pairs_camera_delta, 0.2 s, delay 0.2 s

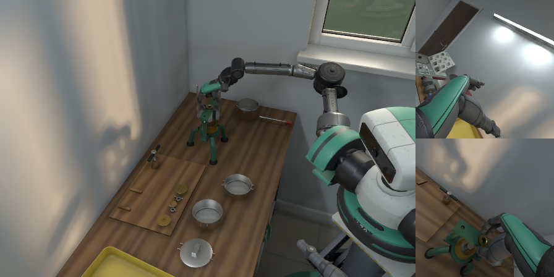R 7 -129 1455, 0 74 67, -94 -22 24, 26, tips 15 26 124, 23 67 125, 6 67 125, -10 42 56, -22 41 51. L 126 207 575, -73 -41 55, 68 -35 65, 96, tips 15 12 123, 21 -106 124, 4 -106 125, -13 -107 122, -28 -104 102. Base. Camera 1068, 0 -76 -64

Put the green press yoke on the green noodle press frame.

R: position x=+0 y=+7 z=+5 grip=-15 thumb thumb_x=+3 thumb_y=+31 thumb_z=-12 index index_x=-2 index_y=-16 index_z=-4 middle middle_x=-1 middle_y=-14 middle_z=-6 ring ring_x=+0 ring_y=-1 ring_z=+1 little little_x=+0 little_y=+0 little_z=+0 | L: position x=+0 y=+0 z=+0 | base forward=+0 left=+0 turn_left=+0.0
